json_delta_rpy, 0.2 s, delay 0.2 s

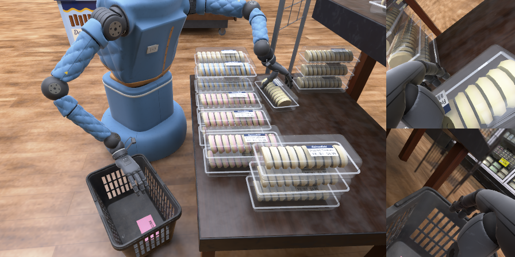R 497 -444 281, 31 -7 -95, 93 -18 32, 96, tips 17 -13 122, 29 106 123, 6 107 124, -18 107 121. L 746 262 544, 0 0 -100, -65 -76 0, 96, tips 17 26 116, 30 -114 118, 6 -114 120, -19 -113 118. Camera 1122 -827 1144, -50 60 -62, 77 64 0

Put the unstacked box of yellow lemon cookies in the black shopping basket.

{"right": {"position": {"x": 10.3, "y": 8.1, "z": 19.3}, "rotation": {"roll": 1.2, "pitch": -2.2, "yaw": 2.5}}, "left": {"thumb": {"thumb_x": 0.7, "thumb_y": -1.3, "thumb_z": 0.1}, "index": {"index_x": 0.0, "index_y": 1.3, "index_z": 0.0}, "ring": {"ring_x": 0.1, "ring_y": 1.3, "ring_z": 0.1}}}
